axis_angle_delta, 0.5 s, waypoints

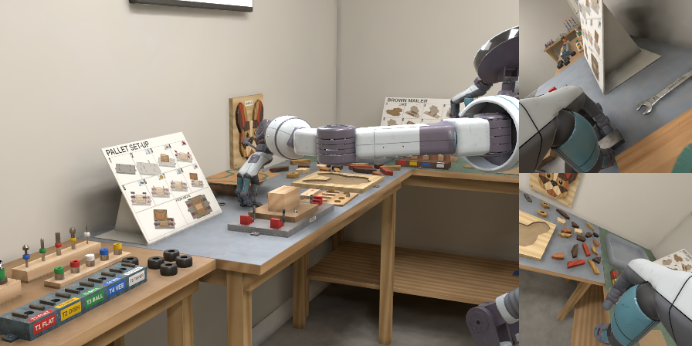R 569 -333 224, -1 0 -100, 100 -1 -1, 14, tips 22 34 153, 23 82 155, 8 55 93. L 759 623 20, 1 0 -100, 38 -93 1, 19, tips 21 -38 152, 33 -79 154, 9 -77 153. Base. Camera -1091 2110 555, 76 -63 -18, -64 -77 -1

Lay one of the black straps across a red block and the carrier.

right position: 0.1 0.1 0.0; gripper: 1.4; thumb: -0.1 0.0 0.0; index: 0.0 0.0 0.0; middle: 0.0 0.0 -0.1
left position: -1.8 -0.8 4.9; rotation: 0.03 0.05 -1.00 8.4; gripper: 0.4; thumb: 0.2 -1.5 -0.4; index: -0.1 0.9 -0.2; middle: 0.0 0.6 -0.2
base: 0.0 0.0 0.0
